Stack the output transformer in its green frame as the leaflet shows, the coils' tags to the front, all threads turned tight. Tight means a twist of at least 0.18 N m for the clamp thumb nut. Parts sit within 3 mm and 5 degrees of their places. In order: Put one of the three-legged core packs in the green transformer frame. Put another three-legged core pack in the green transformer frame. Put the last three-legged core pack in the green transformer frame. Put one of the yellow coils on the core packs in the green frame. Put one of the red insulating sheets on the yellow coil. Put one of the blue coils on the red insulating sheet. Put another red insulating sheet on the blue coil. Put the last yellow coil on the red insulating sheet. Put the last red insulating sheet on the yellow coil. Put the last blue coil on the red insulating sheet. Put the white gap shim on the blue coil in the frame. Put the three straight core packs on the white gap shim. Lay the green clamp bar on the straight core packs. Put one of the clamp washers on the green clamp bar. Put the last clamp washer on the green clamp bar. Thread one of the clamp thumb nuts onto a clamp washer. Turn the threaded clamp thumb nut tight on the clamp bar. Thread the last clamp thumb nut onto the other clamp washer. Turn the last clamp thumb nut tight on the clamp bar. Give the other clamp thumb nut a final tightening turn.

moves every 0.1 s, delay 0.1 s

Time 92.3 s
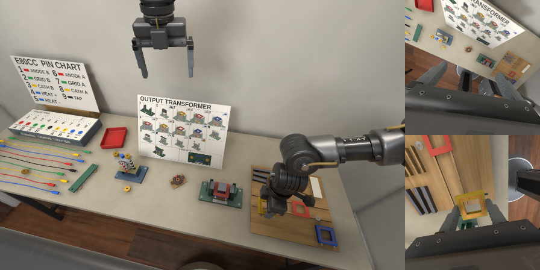C548 R550659311500600500480500402059e604562306 L474563360500600500600500504110e427487317

R451473526e454479521
R451479526e452484518
R451489526e451494515
R451498526e451501512
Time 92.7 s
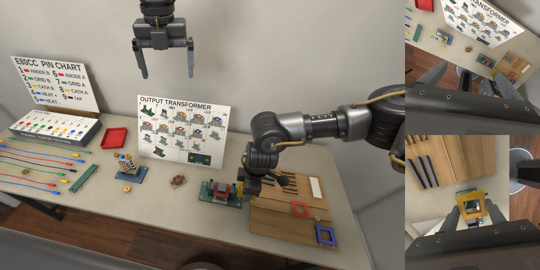C548 R531651321500600499479500402059e585556314 L474563360500600500600500504110e426487318

R456511524e455510508
R465522520501500500500
R479530512
R491532505
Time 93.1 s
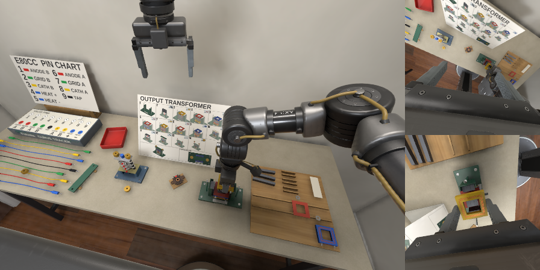C548 R517657329500600500480500402059e570561316 L474562360500600500600500504110e427487317

R499523500
R501511500
R501501500
hold
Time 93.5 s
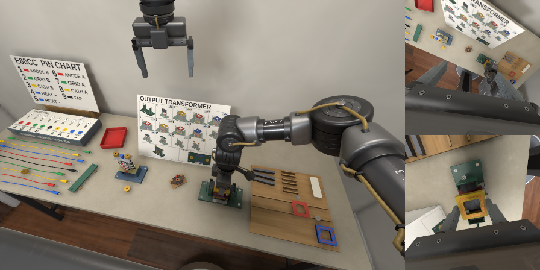C548 R516663329500600500480500402059e568566316 L474562360500600500600500504110e426487317

hold
R500501500
R500503500499500500500
R500505500
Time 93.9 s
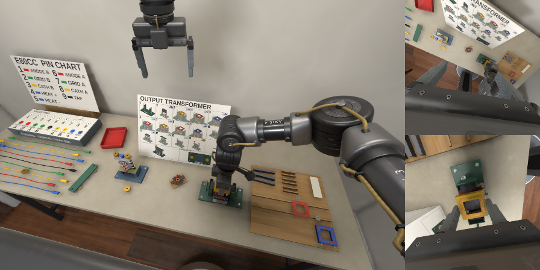C548 R517664329500600500479500402059e568566316 L474562360500600500600500504110e427487317

R500504500
R500503499
hold
hold
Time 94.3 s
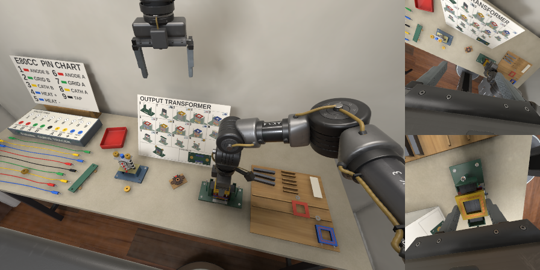C548 R517665329500600499480499402059e568567315 L474562360500600500600500504110e427487317

R500499500
hold
R500502500
R500508500
R500513500
R500514500
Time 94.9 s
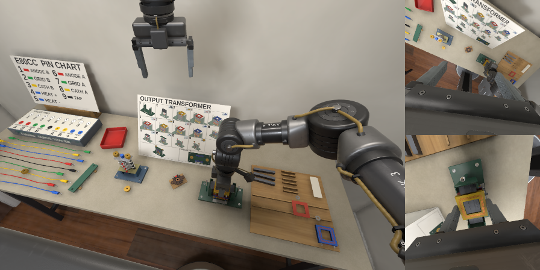C548 R517668330500600499479499402059e567569315 L474562360500600500600500504110e427487317

R500511499500500500510
R500505500500500500506
R500501500
hold
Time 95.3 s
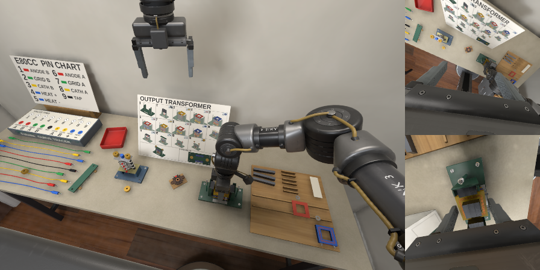C548 R516671329500600499480499402065e567571315 L474562360500600500600500504110e426487317

hold
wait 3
R501489500
R505479499
R518477497e520479502
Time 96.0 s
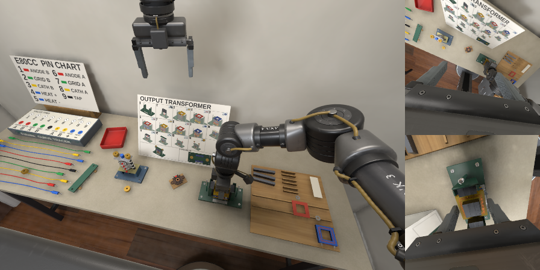C548 R517667329500600499479499402065e568569315 L474562360500600500600500504110e427487317

R533484492e533483499
R547492490500500500500
R555498489
R559504489
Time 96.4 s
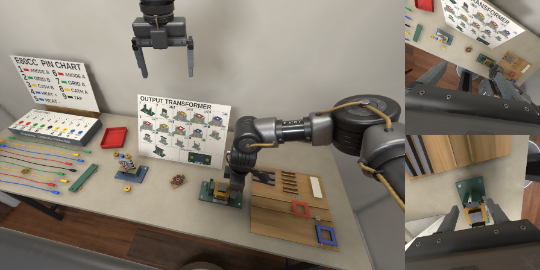C548 R533663326500600500480500402065e584564313 L474562360500600500600500504110e427487317

R559507488500500500500
R558510487
R557512488e548501478
R558514488e545501476
